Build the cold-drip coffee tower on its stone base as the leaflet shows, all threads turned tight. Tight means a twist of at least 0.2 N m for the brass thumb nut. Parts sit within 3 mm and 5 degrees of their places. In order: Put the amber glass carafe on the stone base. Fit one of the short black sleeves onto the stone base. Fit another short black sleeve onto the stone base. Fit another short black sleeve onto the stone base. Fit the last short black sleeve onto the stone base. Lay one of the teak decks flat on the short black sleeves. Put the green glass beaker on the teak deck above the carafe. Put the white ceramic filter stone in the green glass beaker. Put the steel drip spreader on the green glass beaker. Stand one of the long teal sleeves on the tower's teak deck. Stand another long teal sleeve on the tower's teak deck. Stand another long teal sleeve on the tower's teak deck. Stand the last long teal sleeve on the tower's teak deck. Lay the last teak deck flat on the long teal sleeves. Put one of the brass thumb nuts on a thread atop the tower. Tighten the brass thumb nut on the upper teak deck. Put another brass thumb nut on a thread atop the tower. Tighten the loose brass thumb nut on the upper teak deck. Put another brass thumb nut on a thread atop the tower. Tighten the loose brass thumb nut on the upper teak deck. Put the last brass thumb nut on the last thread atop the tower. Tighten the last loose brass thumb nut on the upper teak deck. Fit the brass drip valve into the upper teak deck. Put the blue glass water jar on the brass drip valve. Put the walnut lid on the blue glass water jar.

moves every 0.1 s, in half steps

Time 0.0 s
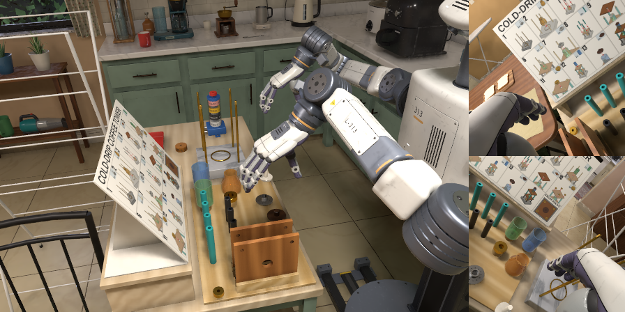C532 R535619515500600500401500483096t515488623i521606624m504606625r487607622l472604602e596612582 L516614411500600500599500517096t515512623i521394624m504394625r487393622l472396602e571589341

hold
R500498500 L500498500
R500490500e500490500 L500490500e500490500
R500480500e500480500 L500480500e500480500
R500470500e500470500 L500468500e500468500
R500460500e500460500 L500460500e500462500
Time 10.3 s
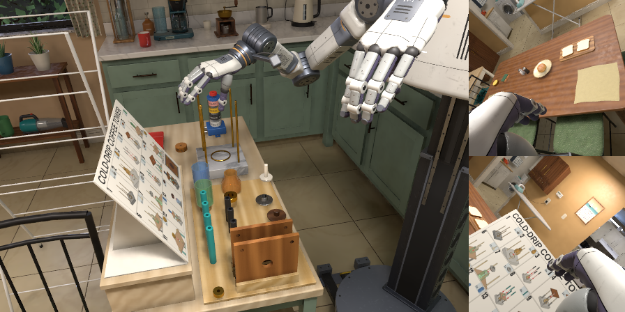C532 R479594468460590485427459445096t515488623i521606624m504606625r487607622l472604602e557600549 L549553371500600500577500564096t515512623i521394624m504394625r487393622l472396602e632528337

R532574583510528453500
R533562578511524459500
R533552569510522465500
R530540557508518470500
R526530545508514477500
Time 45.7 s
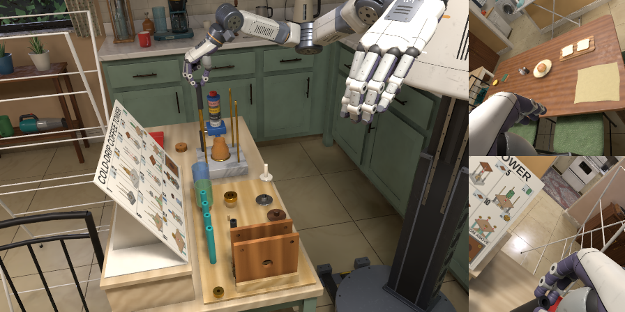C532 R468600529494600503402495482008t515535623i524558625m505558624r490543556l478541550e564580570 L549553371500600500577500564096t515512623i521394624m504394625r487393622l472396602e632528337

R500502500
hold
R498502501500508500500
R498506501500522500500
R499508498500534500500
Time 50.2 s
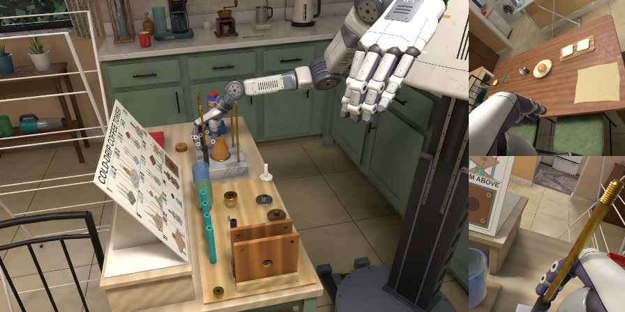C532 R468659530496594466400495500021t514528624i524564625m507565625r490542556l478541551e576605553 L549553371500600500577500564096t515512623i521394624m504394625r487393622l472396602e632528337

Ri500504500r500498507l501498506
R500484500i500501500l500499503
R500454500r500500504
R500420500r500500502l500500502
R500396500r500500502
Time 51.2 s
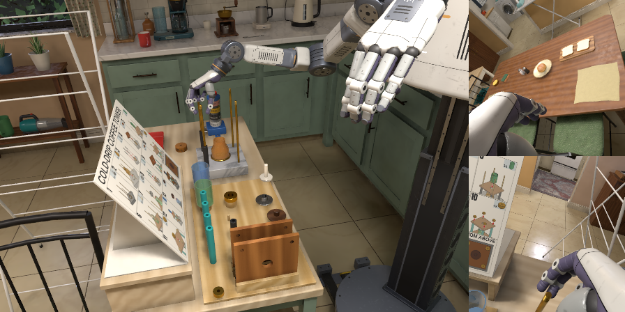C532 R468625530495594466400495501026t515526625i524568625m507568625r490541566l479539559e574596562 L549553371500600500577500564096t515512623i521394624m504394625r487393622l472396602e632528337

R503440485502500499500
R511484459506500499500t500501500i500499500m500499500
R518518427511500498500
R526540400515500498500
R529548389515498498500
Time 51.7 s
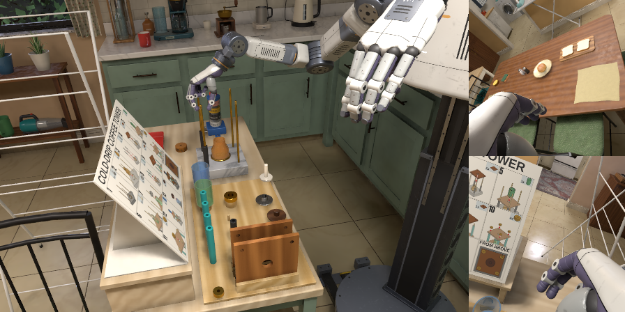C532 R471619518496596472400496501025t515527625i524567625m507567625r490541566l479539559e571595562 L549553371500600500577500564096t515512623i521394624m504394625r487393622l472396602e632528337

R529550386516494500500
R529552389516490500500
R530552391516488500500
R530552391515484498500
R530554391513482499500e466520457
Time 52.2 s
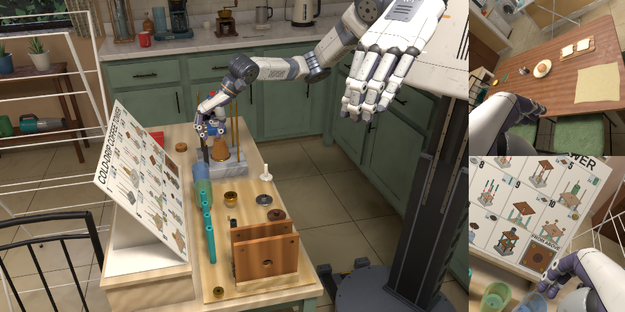C532 R479631491498599486400497492024t515527625i524567625m507567625r490541566l479539559e566601554 L549553371500600500577500564096t515512623i521394624m504394625r487393622l472396602e632528337

R530554391513480499500
R531554393512480500500
R531556393512478500500
R529556394509474499500
R528558392507472500500
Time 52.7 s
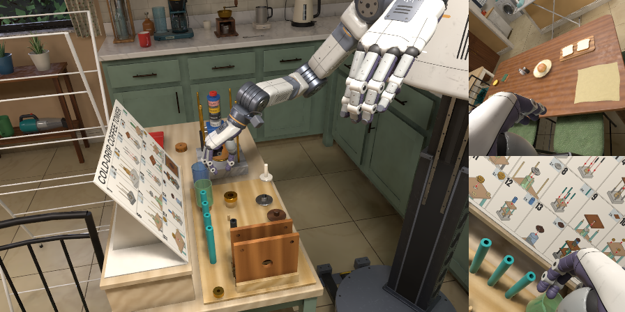C532 R486645465500600496403499474024t515527625i524567625m507567625r490541566l479539559e559607540 L549553371500600500577500564096t515512623i521394624m504394625r487393622l472396602e632528337

R527558395505472501500
R530560395505472501500
R528556403503474501500
R523548420502478499500
R514534448500484500500
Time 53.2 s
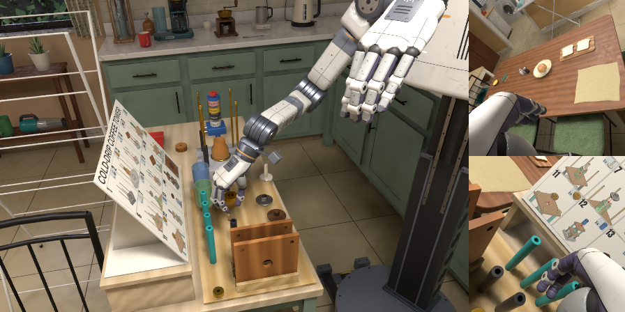C532 R492659441500600500412500453024t515527625i524567625m507567625r490541566l479539559e557614524 L549553371500600500577500564096t515512623i521394624m504394625r487393622l472396602e632528337

R507518475
hold
hold
hold
R500514500
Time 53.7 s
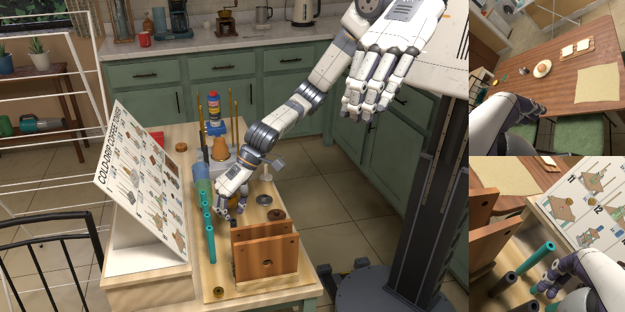C532 R493661438500600500413500450024t515527625i524567625m507567625r490541566l479539559e557614522 L549553371500600500577500564096t515512623i521394624m504394625r487393622l472396602e632528337

R500528500t500506500i500495500m500495500
R500536500
R500532500i500495500m500495500
R500522500t500505500i500495500m500495500
Rt500501500i500495500m500495500
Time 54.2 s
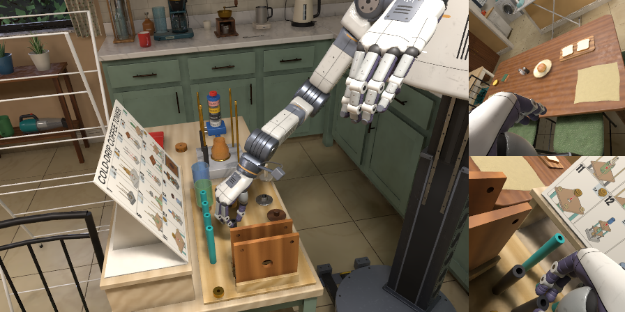C532 R493667438500600500413500450013t515533625i524561626m507561625r490541566l479539559e558615521 L549553371500600500577500564096t515512623i521394624m504394625r487393622l472396602e632528337

Rt500504498i500498499m500498499
Rt501513495i499496498m499496497r500500498l500500499
Rt502522492i498493497m499493496r500500497l500500497
Rt502523491i498490496m499490495
R500496500t502521492r500500497l501500497
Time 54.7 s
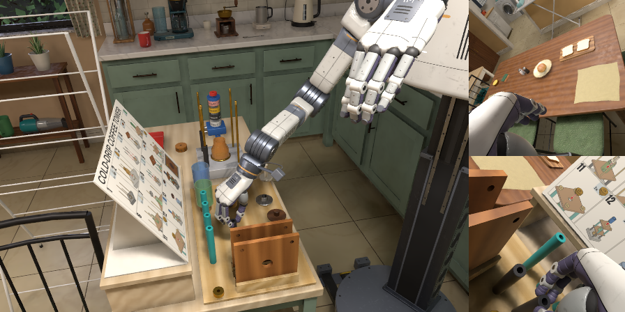C532 R493668438500600500413500450009t515536624i524560625m506560625r490540563l479539557e558615521 L549553371500600500577500564096t515512623i521394624m504394625r487393622l472396602e632528337

R500474500r500500497
R500448500l501501498
R499424503r500500497l500500498
R500414507502502499500
R494408529502506499500r500501497l500500498e474478527
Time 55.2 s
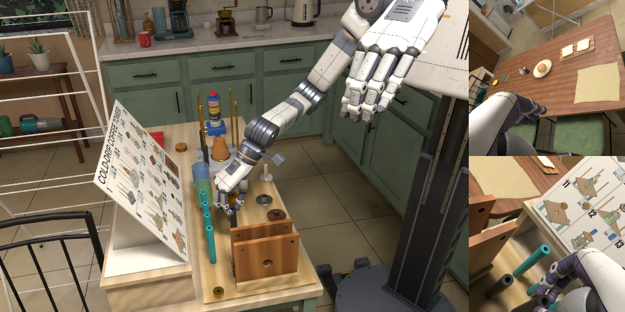C532 R493655439500600500413500450009t515536624i524560625m506560625r491540559l479540554e556613523 L549553371500600500577500564096t515512623i521394624m504394625r487393622l472396602e632528337

R489406553502508499500
R485418582502510499500
R483432600502510499500r499501498l500501499
R485446610501512502500
R486452616501512502500
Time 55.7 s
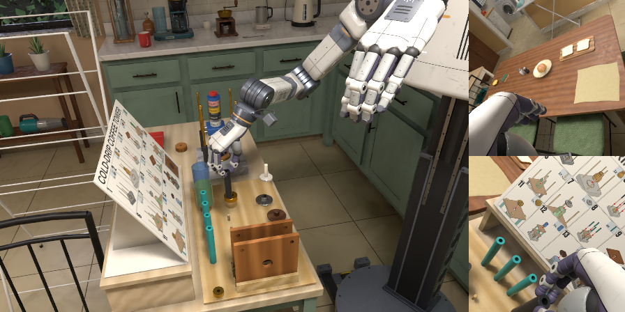C532 R490636458500600501409500458009t515536624i524560625m506560625r490542556l479541552e553605539 L549553371500600500577500564096t515512623i521394624m504394625r487393622l472396602e632528337

R489458617500514500500r500501499l500501499
R489460617502514499500
R490462619502514499500
R492462618502514499500
R494462619500514500500
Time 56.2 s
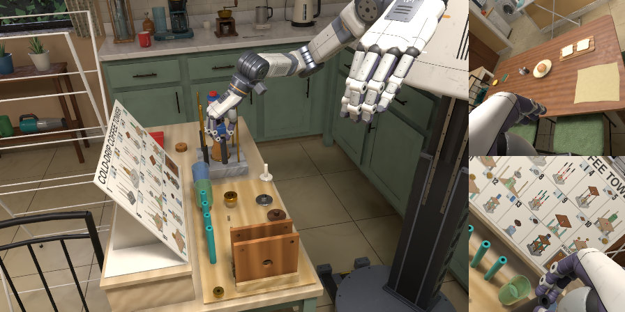C532 R487626487500600501405500469009t515536624i524560625m506560625r490543556l478542551e561594558 L549553371500600500577500564096t515512623i521394624m504394625r487393622l472396602e632528337

R496460618500516500500
R500458620500516500500
R500458620500516500500
R500458617500514500500
R503454618500514500500
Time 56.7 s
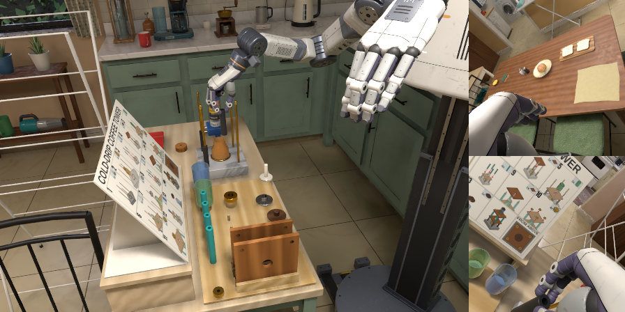C532 R487616516500600500402500481009t515536624i524560625m506560625r490543556l478542551e576590567 L549553371500600500577500564096t515512623i521394624m504394625r487393622l472396602e632528337

R506452614502514499500
R508452615502514499500
R508450615500514500500
R510448614498514501500
R514444612500512500500
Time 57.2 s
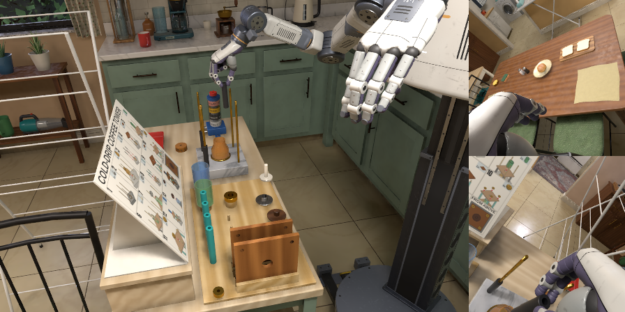C532 R489604544500600500400500493009t515536624i524560625m506560625r490543556l478542551e585588570 L549553371500600500577500564096t515512623i521394624m504394625r487393622l472396602e632528337

R516446608500512500500t501519493i498489496
R517458594500510500500
R514474573499508498500
R508486542
R502496515500502500500
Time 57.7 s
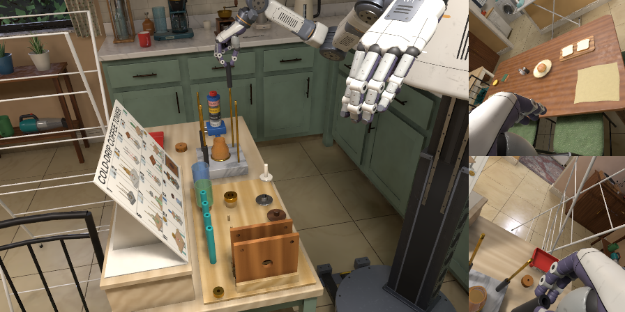C532 R492595564500600499400500500009t515536624i524559625m506560625r490543556l478542551e588586572 L549553371500600500577500564096t515512623i521394624m504394625r487393622l472396602e632528337

hold
hold
hold
R502502499
R502506499502500503500
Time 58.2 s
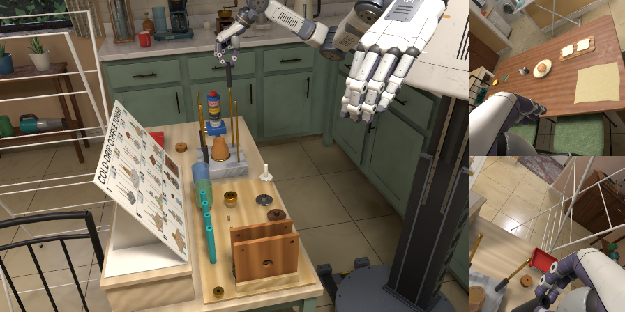C532 R492595564500600499400500500009t515536624i524559625m506560625r490543556l478542551e588586572 L549553371500600500577500564096t515512623i521394624m504394625r487393622l472396602e632528337

R502510499
R502512499
R502514499
R500514500501502502500
R499514498501510502500
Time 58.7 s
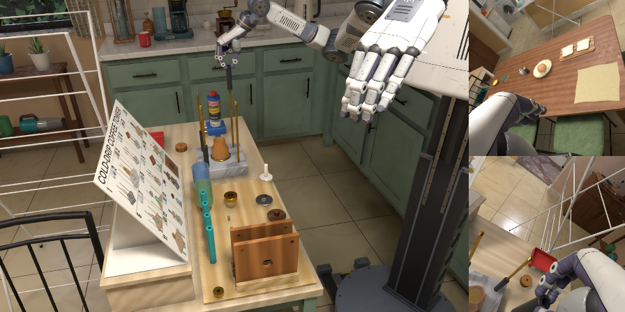C532 R493598564498600500400498500009t515536624i524559625m506560625r490543556l478542551e590588571 L549553371500600500577500564096t515512623i521394624m504394625r487393622l472396602e632528337

R499512498500522500500
R499512498500532500500e502502499
R500512500500536500500
R502512499500530500500
hold
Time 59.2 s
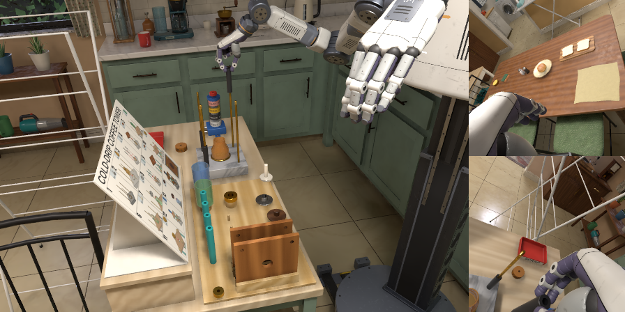C532 R492601564497600501403497524009t514536624i524559625m506560625r490543556l478542551e590589570 L549553371500600500577500564096t515512623i521394624m504394625r487393622l472396602e632528337

R500500500500498500500
Rt504520493
hold
hold
hold
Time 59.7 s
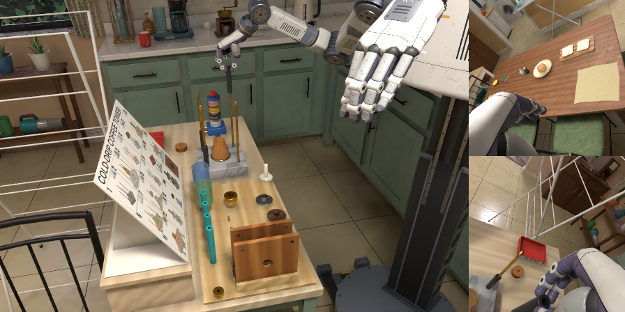C532 R492601564497600501403497523009t515536624i524559625m506560624r490543556l478542551e591590570 L549553371500600500577500564096t515512623i521394624m504394625r487393622l472396602e632528337

hold
hold
R498502501500514500500
R498504501500528500500t502514495i498491497m500493497
R499504498500540500500t502513495i498492497
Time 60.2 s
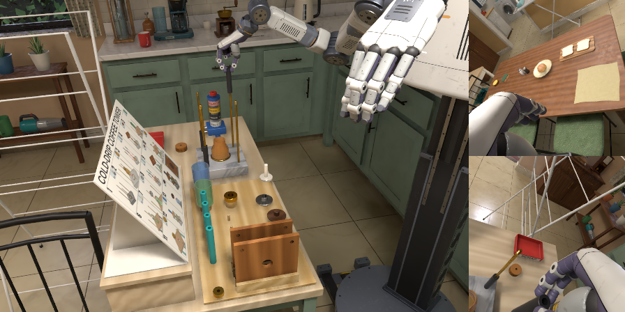C532 R492601564497600501405497531009t515536624i524559625m506560625r490543556l478542551e590590570 L549553371500600500577500564096t515512623i521394624m504394625r487393622l472396602e632528337

R499504498500540500500t502513496
R499502498500528500500
hold
hold
hold
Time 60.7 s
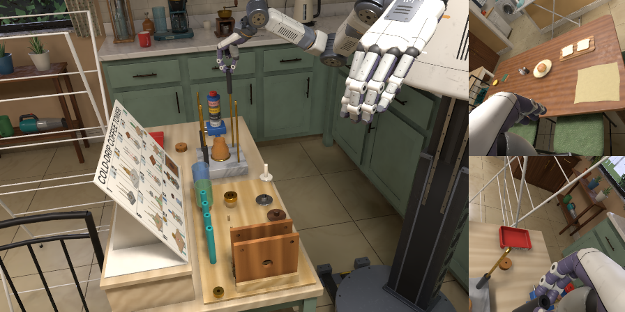C532 R492602564498600501413497549010t515535624i524559625m506560624r490543556l478542551e587591569 L549553371500600500577500564096t515512623i521394624m504394625r487393622l472396602e632528337

R501526502498498501500
R501550502495494503500
R502572503486492508500
R502576503479490512500e549536472
R503580505473490513500e549536469
